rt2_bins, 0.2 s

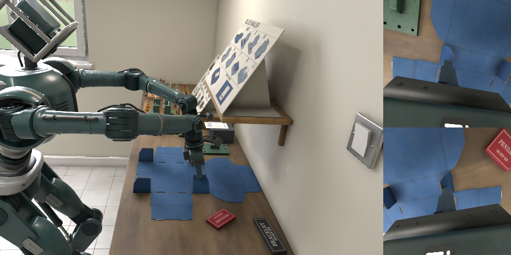R 602 -136 877, 20 2 -98, -7 -100 -3, 0. L 616 56 879, 20 -4 -98, -6 -100 2, 0. Base. Camera 390 -1093 1487, 16 90 -40, 99 -15 7

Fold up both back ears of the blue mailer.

0 119 117 140 125 132 128 255 119 125 142 132 133 128 162 128 128 128
